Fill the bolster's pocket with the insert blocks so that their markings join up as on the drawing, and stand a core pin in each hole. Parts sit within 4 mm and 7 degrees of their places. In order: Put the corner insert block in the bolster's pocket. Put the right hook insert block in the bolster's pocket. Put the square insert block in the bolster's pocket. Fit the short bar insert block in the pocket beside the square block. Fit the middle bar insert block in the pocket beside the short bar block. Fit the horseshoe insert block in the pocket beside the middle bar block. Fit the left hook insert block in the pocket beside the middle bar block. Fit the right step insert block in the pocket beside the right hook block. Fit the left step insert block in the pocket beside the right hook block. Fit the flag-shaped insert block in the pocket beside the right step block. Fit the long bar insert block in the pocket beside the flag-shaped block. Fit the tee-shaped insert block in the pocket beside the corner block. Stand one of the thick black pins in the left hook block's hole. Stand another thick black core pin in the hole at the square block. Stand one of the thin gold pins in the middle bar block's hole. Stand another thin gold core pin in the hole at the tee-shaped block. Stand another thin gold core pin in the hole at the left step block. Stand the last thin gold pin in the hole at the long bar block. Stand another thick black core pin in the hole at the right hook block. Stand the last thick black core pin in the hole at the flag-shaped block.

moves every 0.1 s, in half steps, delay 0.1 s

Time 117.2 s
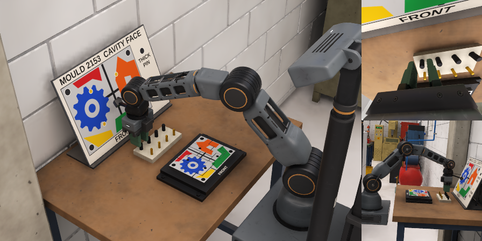C538 R461779582500600500559500581025e536705551

R500516500
R500516500500500500494
R500510500
R500506500
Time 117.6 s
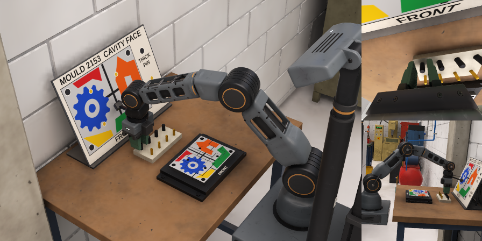C538 R461782582500600499559501580025e535705551

R500502500
hold
R500500502500500500481
hold
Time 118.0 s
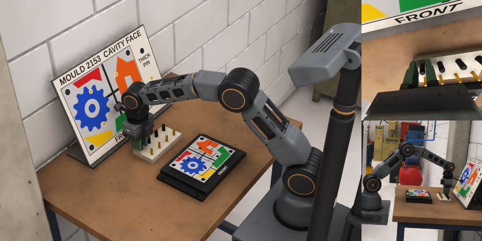C538 R461783582500600499559501580015e535706551

R500500500
hold
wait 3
R500492500
R500482500
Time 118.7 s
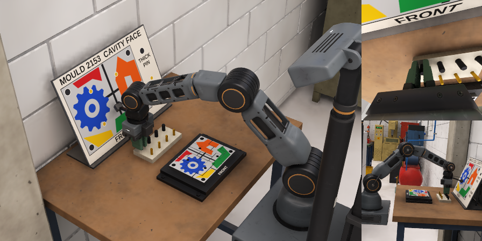C538 R461782582500600499559501580010e535705551

R502462498
R508450495
R521454483
R538468469
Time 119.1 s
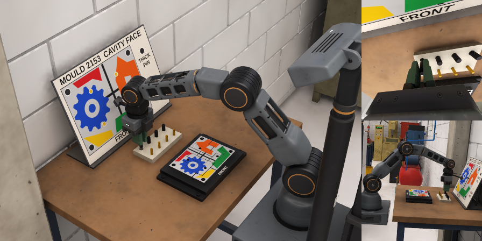C538 R462774581499600499559501580010e539702549

R559484450500500498500
R576494437
R587498426
R589500424
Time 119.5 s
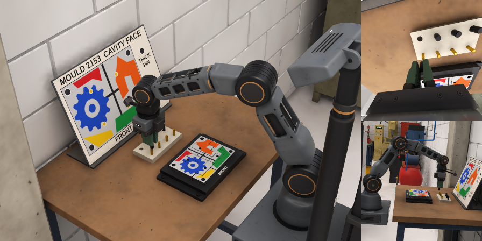C538 R475771570500600500559500580010e553692542

R591500424
R593500424
R591500424500500498500
R587500426
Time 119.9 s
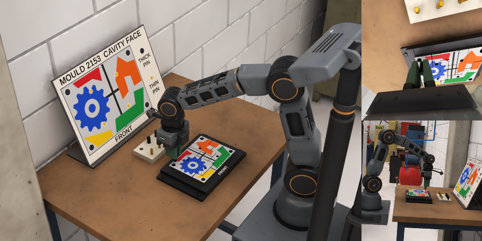C538 R491771556500600500559500580010e567687535

R578502435
R563504450
R538506467
R519506483
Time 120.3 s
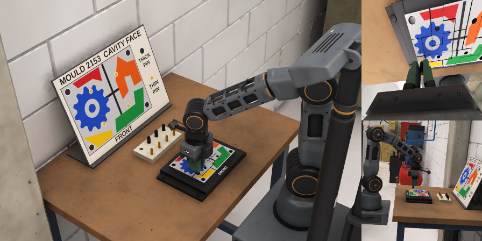C538 R509772542500600500559500581010e585685530

R508504493
hold
hold
hold
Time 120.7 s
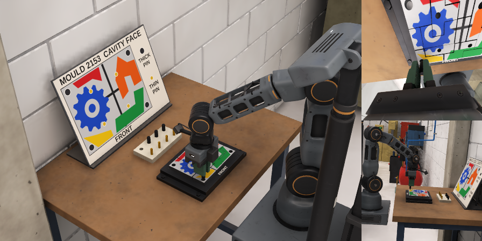C538 R510773541501600500559500580010e585685530

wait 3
R500502500
R500506500500500502500
R500508500
R500510500
R500512500
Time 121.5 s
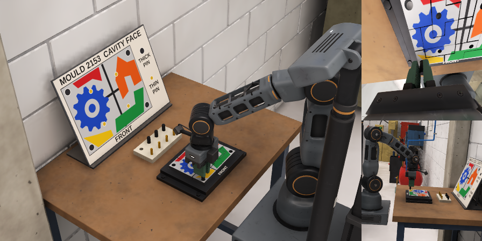C538 R510774541500600500559500580010e585685530

R500512500
R500510500
R500510500
R500508500
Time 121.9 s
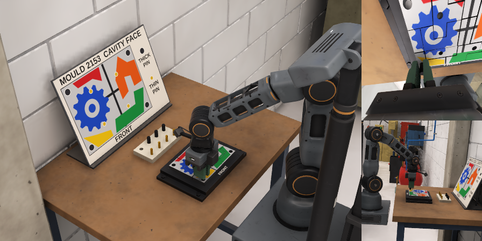C538 R510776541500600500559500580010e584685530

R500506500
R500504500500500500510
R500502500500500500509
hold
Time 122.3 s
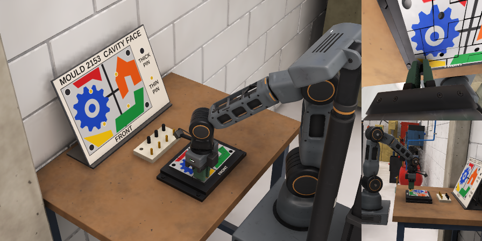C538 R510778541500600500559500580010e583685531

hold
hold
hold
hold
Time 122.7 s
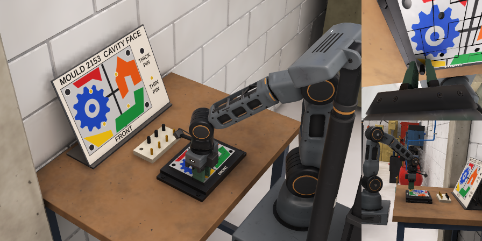C538 R510777541500600500559500580019e583685531

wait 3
R500494500
R500482500
R498464502
R494452506500500500506
R482456523
